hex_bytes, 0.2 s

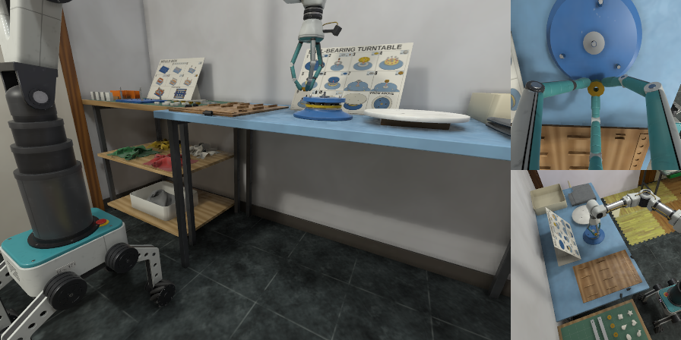R 176 1 888, -1 100 0, -85 -1 -53, 21, tips 0 -16 198, 15 9 198, -16 9 199. Base. Camera 879, 1 33 94, 100 -2 0

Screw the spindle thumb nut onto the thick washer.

93875F7D58127F06E0F63800800800800800800800800800800800800
